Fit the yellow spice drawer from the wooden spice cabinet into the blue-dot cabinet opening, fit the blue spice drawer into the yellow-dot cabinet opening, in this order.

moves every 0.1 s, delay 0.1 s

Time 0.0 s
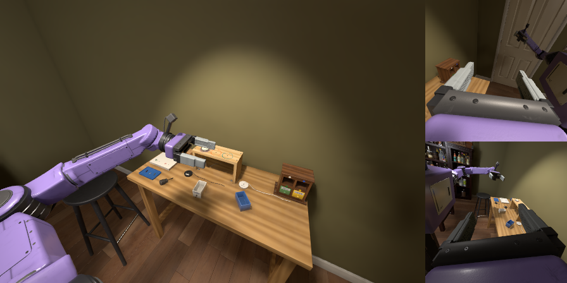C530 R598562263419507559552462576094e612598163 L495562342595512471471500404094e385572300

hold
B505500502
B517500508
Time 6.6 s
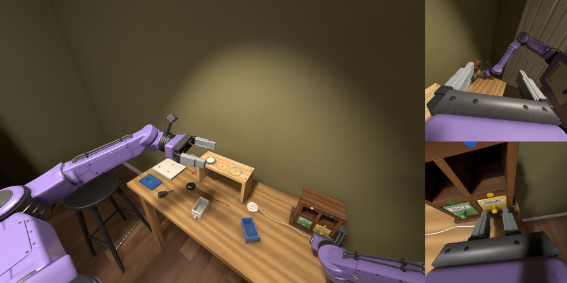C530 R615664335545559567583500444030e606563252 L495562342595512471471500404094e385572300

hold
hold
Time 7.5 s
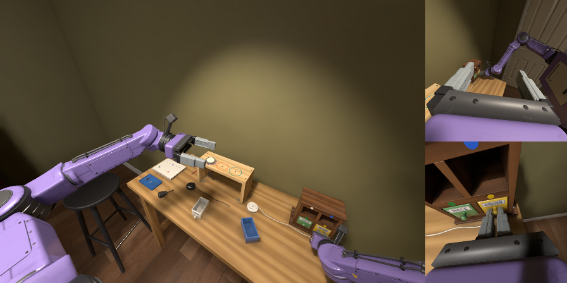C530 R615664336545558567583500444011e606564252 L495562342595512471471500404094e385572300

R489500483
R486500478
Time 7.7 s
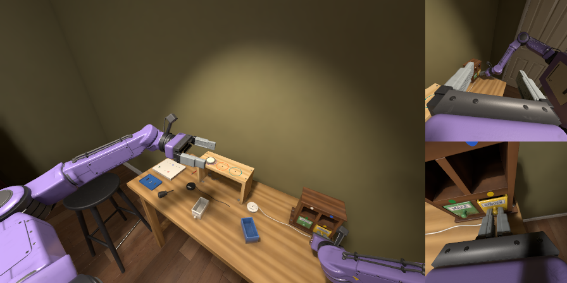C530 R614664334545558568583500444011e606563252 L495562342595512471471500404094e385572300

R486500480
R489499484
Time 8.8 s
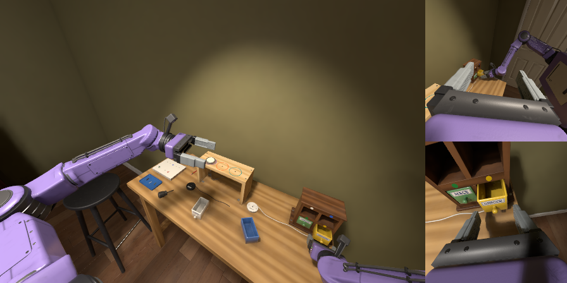C530 R610664327545559567583500444072e606561251 L495562342595512471471500404094e385572300

R509497513
R512495518
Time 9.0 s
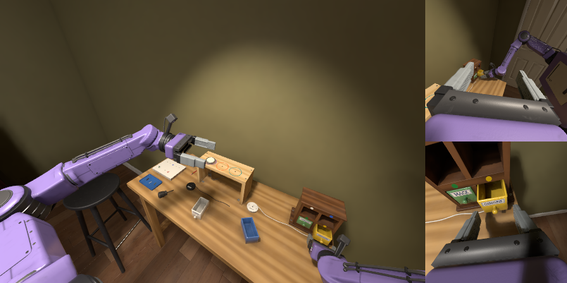C530 R610664328545559567583500444072e606561251 L495562342595512471471500404094e385572300

R513495519
R510496515
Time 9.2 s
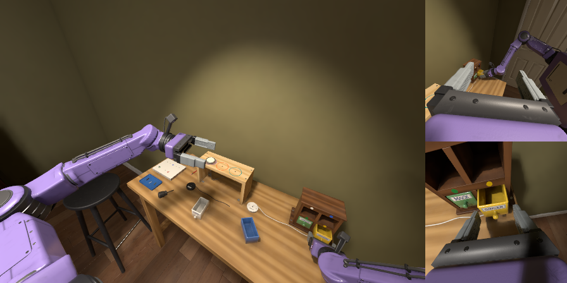C530 R612663331545559567583500444072e606561251 L495562342595512471471500404094e385572300

R507498509
R503499505
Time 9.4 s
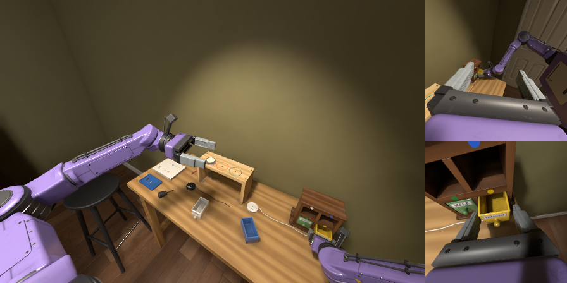C530 R614662334545559567583500444072e606562251 L495562342595512471471500404094e385572300

hold
hold
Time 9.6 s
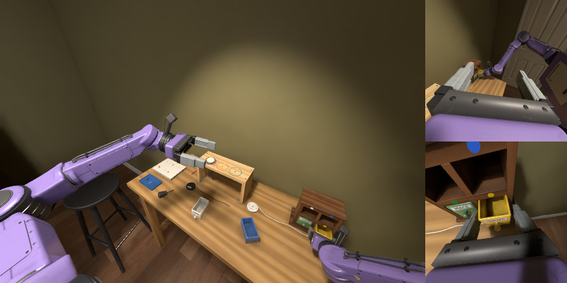C530 R615662334545559567583500444072e606562251 L495562342595512471471500404094e385572300

R500499500500500500460
R500499500500500500460
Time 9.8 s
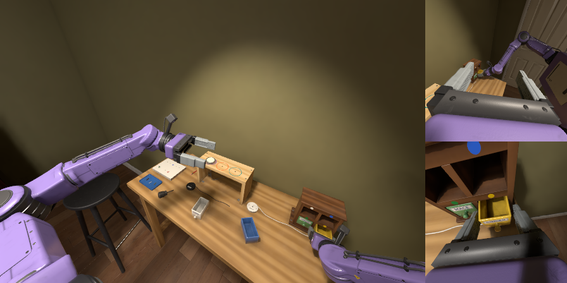C530 R615662334545559567583500444072e606562251 L495562342595512471471500404094e385572300

R500499500500500500460
R500499500500500500490
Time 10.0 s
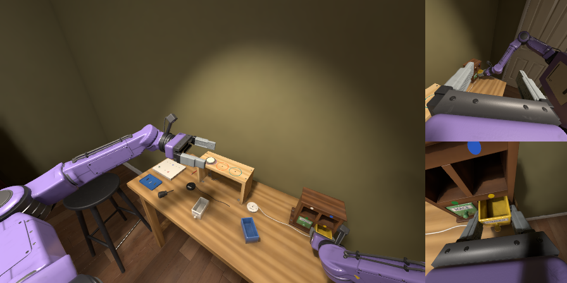C530 R615662334545559567583500444059e606562251 L495562342595512471471500404094e385572300

R500499500500500500490
R500499500500500500490
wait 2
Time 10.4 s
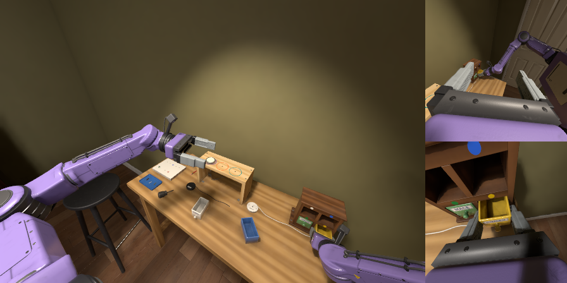C530 R615662335545559567583500444059e606562251 L495562342595512471471500404094e385572300

hold
R500500499
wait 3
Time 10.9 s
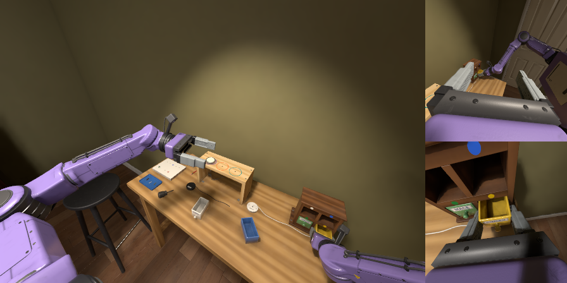C530 R615662334545559567583500444059e606562251 L495562342595512471471500404094e385572300

hold
R496499494
R492499488500499500500
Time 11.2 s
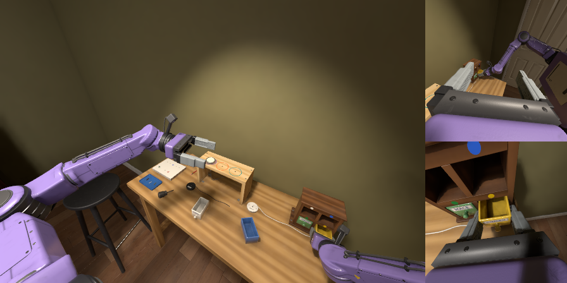C530 R615662334545559567583500444059e606562251 L495562342595512471471500404094e385572300

R486499479e500492496
R482499474
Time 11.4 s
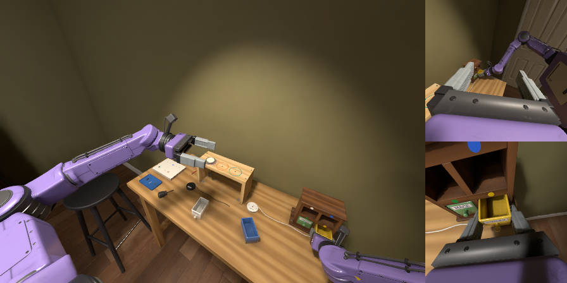C530 R614662333545559567583500444059e606561250 L495562342595512471471500404094e385572300

R480499471
R481499472
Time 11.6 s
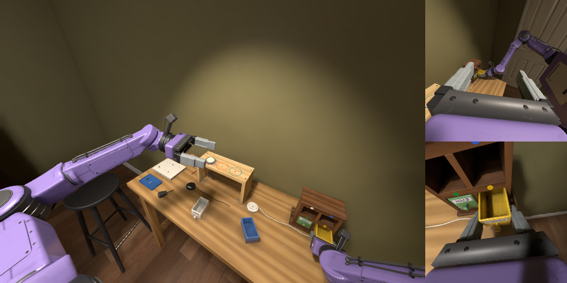C530 R610662328544559567584500445059e606559249 L495562342595512471471500404094e385572300

R484499475
R487497481
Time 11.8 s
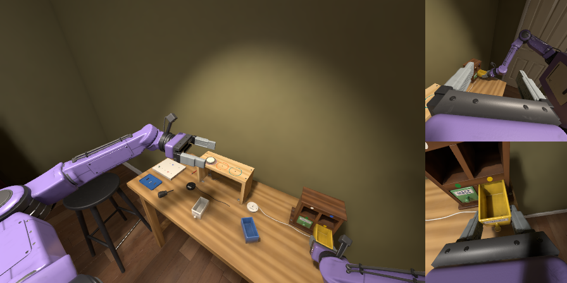C530 R607662324544559567584500445059e607558249 L495562342595512471471500404094e385572300

R491490488502502499500
R493482494504505498500
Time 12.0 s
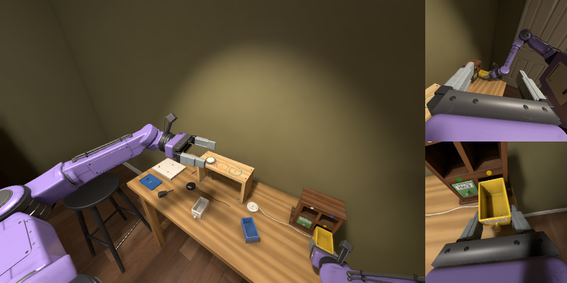C530 R605661320544559567584500445059e607557248 L495562342595512471471500404094e385572300

R495470498506507496500e488482503
R495463500507509495500
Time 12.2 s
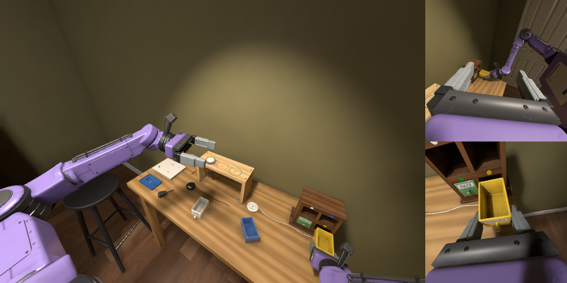C530 R604658320547557567582500443059e605554248 L495562342595512471471500404094e385572300

R497463502507508495500
R500470505506507496500
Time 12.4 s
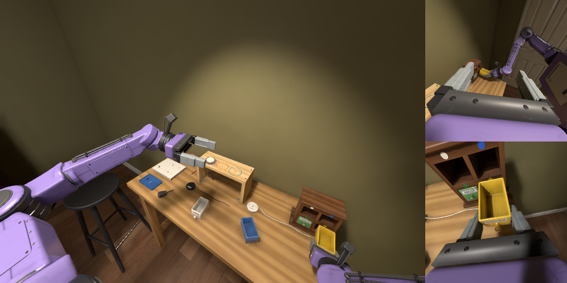C530 R604652320551553567579500439059e603551249 L495562342595512471471500404094e385572300

R502481507
R504490507
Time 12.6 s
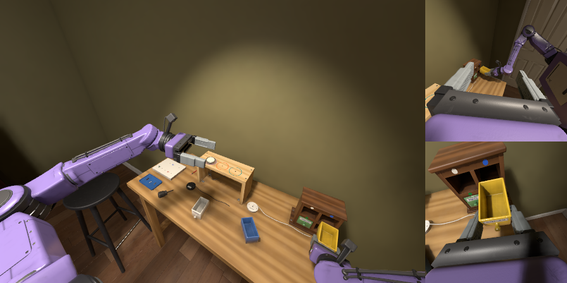C530 R604648320555550567577501436059e602549249 L495562342595512471471500404094e385572300

R504496505501501499500
hold
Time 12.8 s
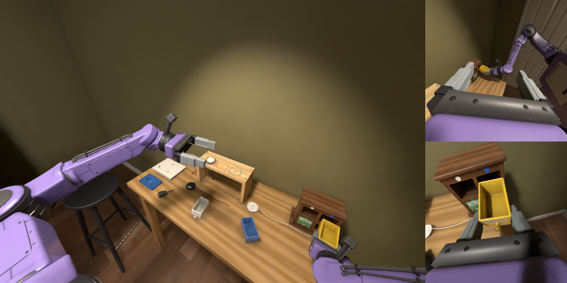C530 R604646321556549567576501435059e602549249 L495562342595512471471500404094e385572300

hold
hold
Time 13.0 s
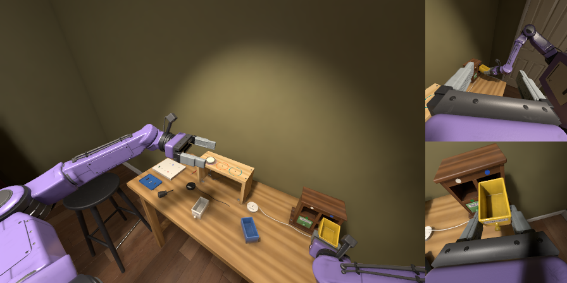C530 R605646322556549567576501435059e602549249 L495562342595512471471500404094e385572300

R501499503
R503499505
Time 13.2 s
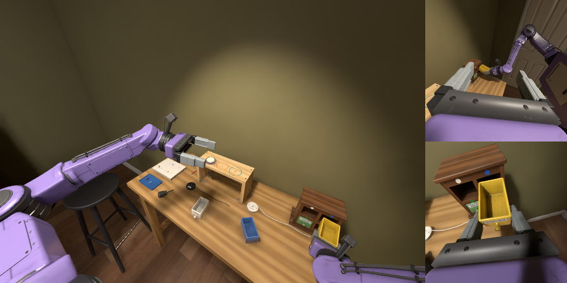C530 R605646322556549567576501435059e602549249 L495562342595512471471500404094e385572300

R504499507
R504500506
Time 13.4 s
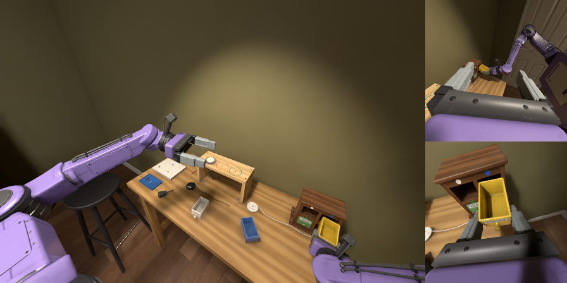C530 R605646323556549567576501435059e602549249 L495562342595512471471500404094e385572300

R502502506
R500503507
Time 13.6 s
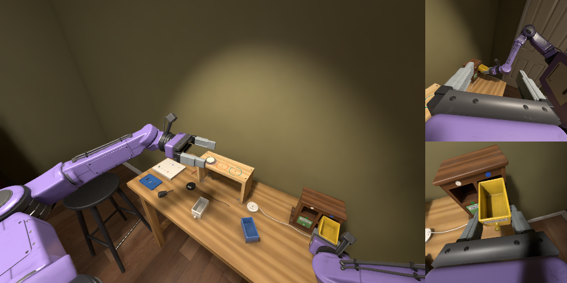C530 R606646324556549566576501435059e602550249 L495562342595512471471500404094e385572300

R501502507499498500500
R504499507498497501500
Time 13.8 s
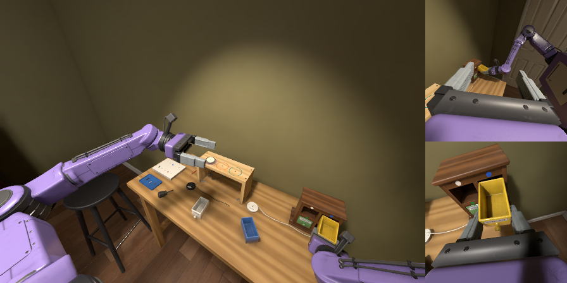C530 R606647325556549567576501435059e602550250 L495562342595512471471500404094e385572300

R507496506496494503500
R509495506494493504500
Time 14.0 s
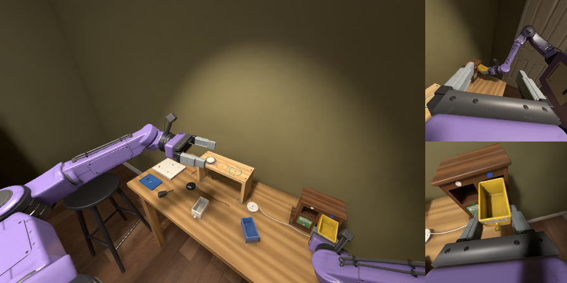C529 R607646326554551567578500437059e603550249 L495562342595512471471500404094e385572300

R508495505495494504500
hold
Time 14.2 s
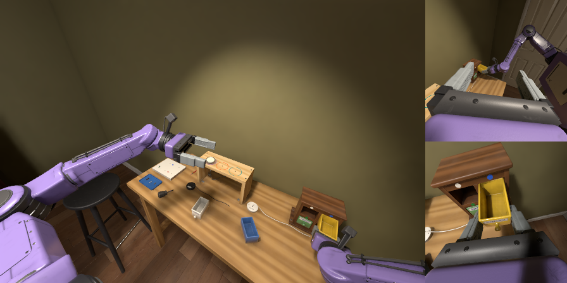C529 R608646327550554567580500440059e605549246 L495562342595512471471500404094e385572300

hold
hold
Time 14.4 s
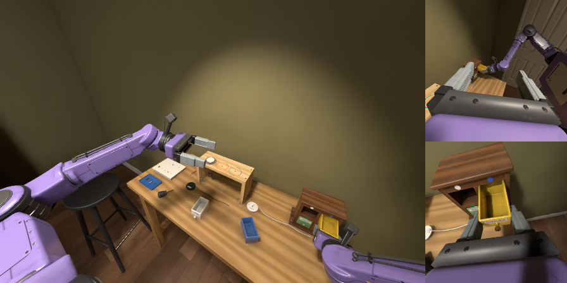C530 R609645327549556567581500441059e606549244 L495562342595512471471500404094e385572300

hold
hold
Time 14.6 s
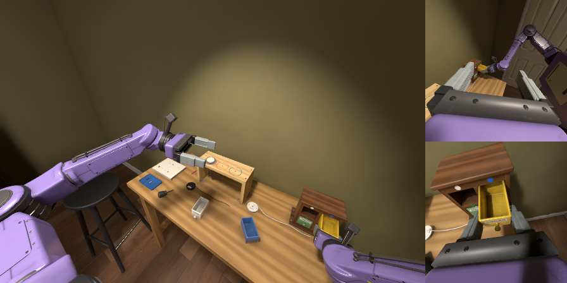C530 R609645327549556567581500441059e606549244 L495562342595512471471500404094e385572300

R505498505498497501500
R510497510497495502500
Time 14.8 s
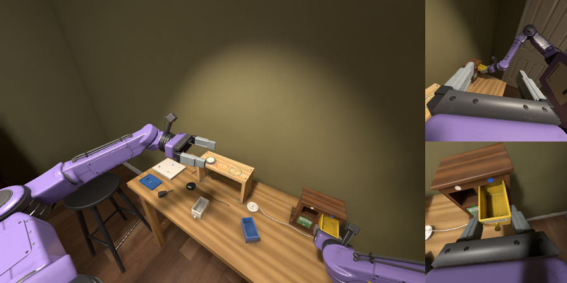C530 R609645328549556567581500441059e606549244 L495562342595512471471500404094e385572300

R514496515497495502500
R514497518
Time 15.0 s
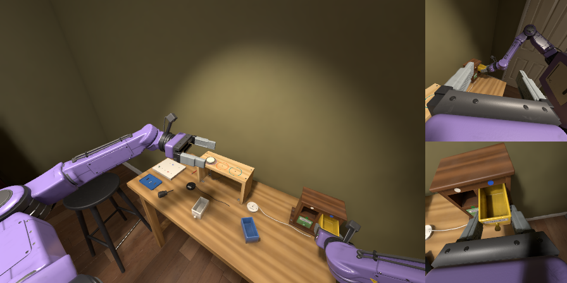C530 R611645330545558568583500444059e607549243 L495562342595512471471500404094e385572300

R513499516
R510499514499500500510
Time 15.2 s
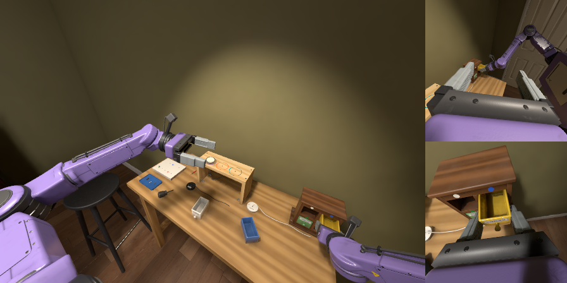C530 R613645333544559568583500445059e607550243 L495562342595512471471500404094e385572300

R506499509500500500507
hold
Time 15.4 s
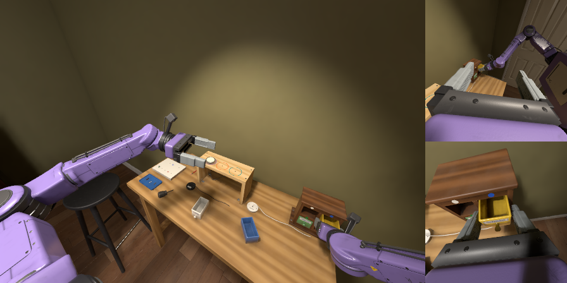C530 R615644335545559567583500445066e607550243 L495562342595512471471500404094e385572300

hold
R499500498e498497501
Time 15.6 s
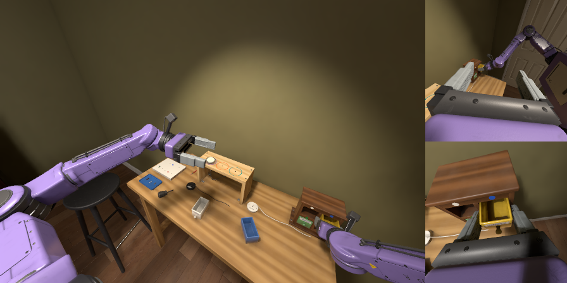C530 R615644335544559567584500445066e607550244 L495562342595512471471500404094e385572300

R492501487
R485501477
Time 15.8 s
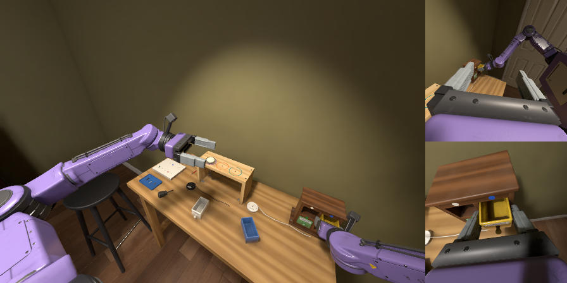C530 R614645334544559568584500445066e607550244 L495562342595512471471500404094e385572300

R483501474
R486500479
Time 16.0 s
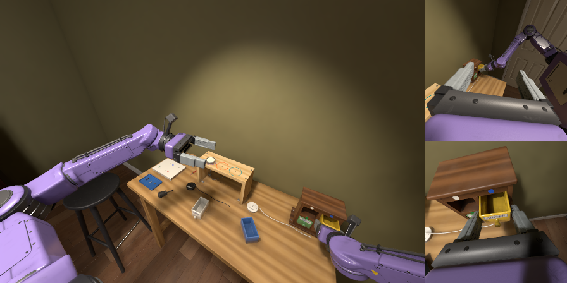C530 R612645331544559568584500445066e607549243 L495562342595512471471500404094e385572300

R492500487
hold
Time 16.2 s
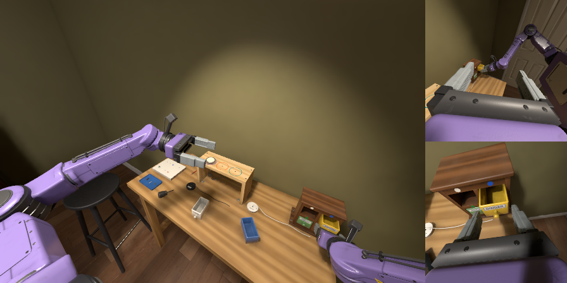C529 R610645327544559568583500445066e608548242 L495562342595512471471500404094e385572300

hold
hold
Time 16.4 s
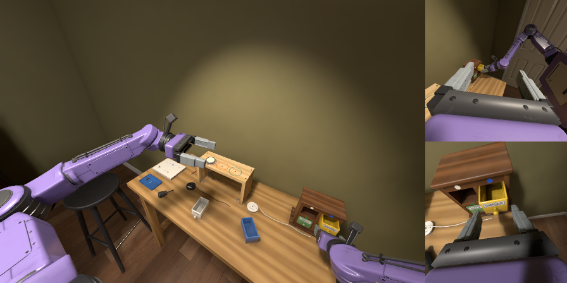C530 R609645327544559568583500445066e607548241 L495562342595512471471500404094e385572300

R500499499500501500464
hold
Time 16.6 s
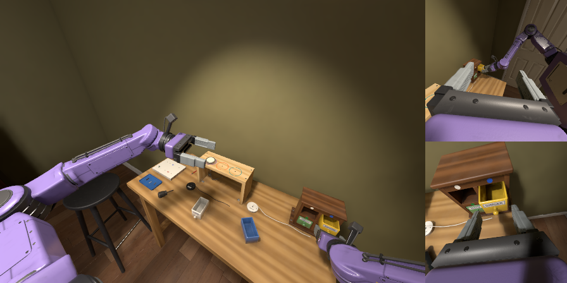C530 R610645327545559567583500445051e608548241 L495562342595512471471500404094e385572300

hold
hold
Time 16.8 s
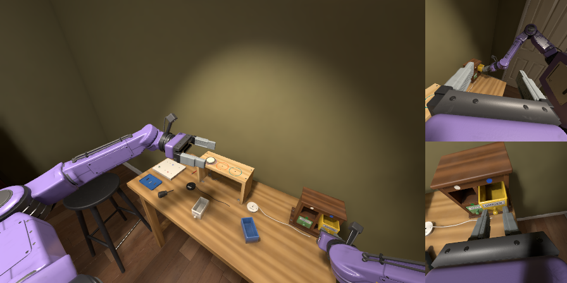C530 R610645327545559567583500444030e607548241 L495562342595512471471500404094e385572300

R500500501
R503500505
R506500509
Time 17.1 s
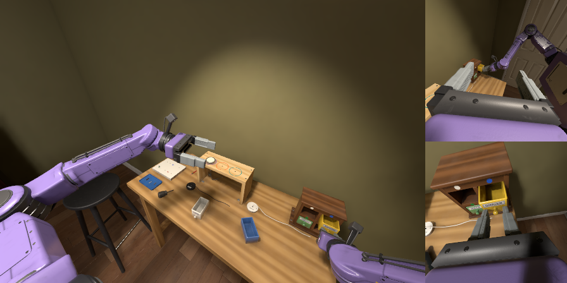C530 R610645327545559567583500444030e607548241 L495562342595512471471500404094e385572300

R509500514
R512500517
